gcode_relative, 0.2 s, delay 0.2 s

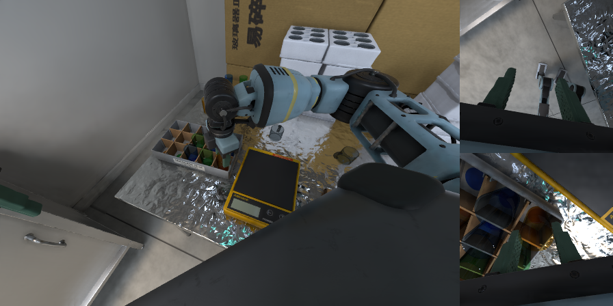R 478 -138 79, 2 1 -100, -100 -2 -2, 43. L 419 257 221, -1 1 -100, 2 -100 -1, 57. Base. Head -26 52. Camera 204 -33 474, 56 -27 -79, -43 -90 0

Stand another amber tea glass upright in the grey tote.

T1 G91 G1 X-0.2 Y0.1 Z-0.3 A0.0 B0.0 C0.0 S57.5
